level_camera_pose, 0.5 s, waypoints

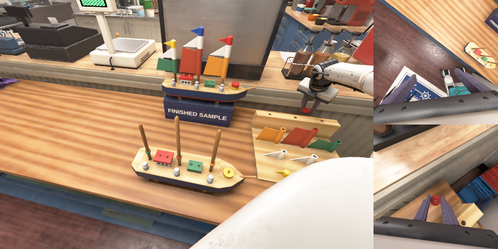R 599 469 601, 38 89 27, 56 1 -83, 33. L -422 30 81, 0 100 0, 84 0 53, 128. Base. Head -32 44. Camera 546, 0 69 72, 100 0 0
R650617400538589527556501417033 L394507270500600500584500553128 B500500500 E500500

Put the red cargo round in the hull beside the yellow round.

R618602388523597502505501400023 E501500
